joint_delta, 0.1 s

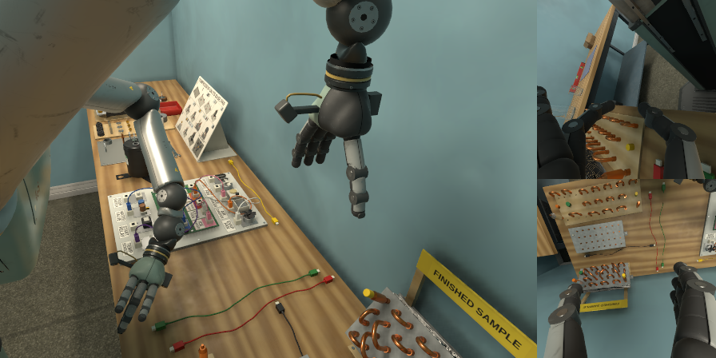R joints 141 20 -127 94 -72 46 65, 541 -147 521, 0 0 -100, 0 100 0, 126, tips 0 -75 145, 23 74 147, 0 74 147, -23 74 147. L joints 62 42 -121 109 -24 28 48, 190 15 126, -56 -73 -40, -16 57 -81, 33, tips 0 26 145, 23 -104 128, 0 -24 147, -23 -104 128. Torso joints 926. Base. Camera 262 -539 807, 34 78 -53, 92 -38 5

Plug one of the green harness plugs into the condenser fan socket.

R501501501501500500501500 L577426501468364536607499t500500500i500500501m500500500r500500500 B500500500
